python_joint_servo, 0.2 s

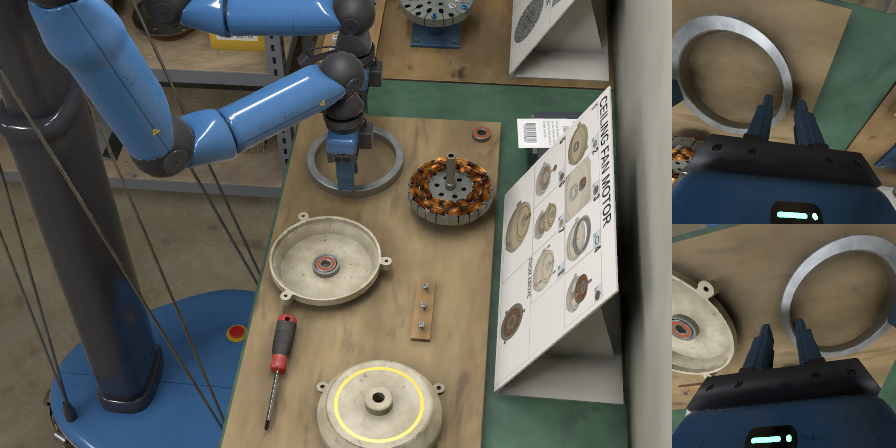R joints -42 7 84 0 -92 41, 378 52 66, 0 -1 -100, -1 100 -1, 32. L joints 0 -10 103 1 -94 1, 375 212 66, 0 -1 -100, -1 100 -1, 32. Torso joints 828. Base. Camera 641 -1313 1436, -14 67 -73, 99 15 -6
right.servo_j([-0.732, 0.128, 1.473, -0.001, -1.605, 0.722])
right.gripper.move(0.032)
left.servo_j([-0.006, -0.167, 1.796, 0.012, -1.632, 0.013])
left.gripper.move(0.032)
torso.move(0.828)
base.move(0.000, 0.000, 0.000)

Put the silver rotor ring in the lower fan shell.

right.servo_j([-0.735, 0.128, 1.457, 0.003, -1.587, 0.724])
left.servo_j([-0.006, -0.169, 1.785, 0.002, -1.613, 0.018])
